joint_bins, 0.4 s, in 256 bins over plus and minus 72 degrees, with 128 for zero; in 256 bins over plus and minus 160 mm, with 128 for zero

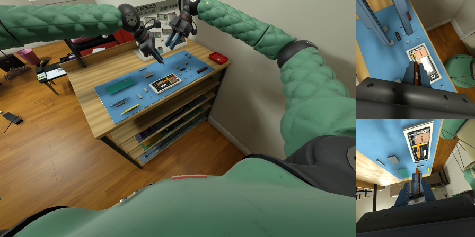R joints 79 45 -70 94 -54 83 -66, 782 -133 198, -31 67 -67, -91 -42 1, 31. L joints 100 31 -99 104 108 -56 -36, 749 -72 148, -1 -49 -87, -97 21 -11, 12. Torso joints 578. Base. Camera 134 -18 504, 53 -13 -84, -24 -97 0

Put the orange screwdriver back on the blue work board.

125 125 126 132 124 121 130 71 133 136 120 141 104 153 191 1 128 128 128 128
